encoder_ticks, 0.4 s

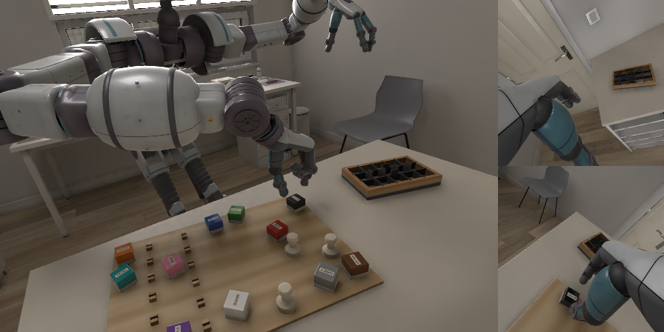R joints 114 48 -93 100 107 -50 -35, 727 -98 77, 1 3 -100, 21 98 3, 25, tips 21 27 153, 22 90 155, 9 54 92. L joints 85 89 -30 127 82 -82 39, 564 423 324, 0 0 -100, -100 0 0, 119, tips 22 14 152, 30 -130 154, 6 -130 154. Torso joints 421. Camera 1090 -558 425, -67 59 -44, 70 71 -10
3345,2597,990,3181,3262,1478,1654,25,21,27,153,22,90,155,9,54,92,3010,3056,1703,3499,2981,1116,2488,119,22,14,152,30,-130,154,6,-130,154,421

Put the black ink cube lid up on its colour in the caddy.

3324,2589,969,3175,3248,1513,1645,16,21,34,153,22,84,155,9,54,92,3011,3056,1704,3498,2982,1115,2488,119,22,14,152,30,-130,154,6,-130,154,420
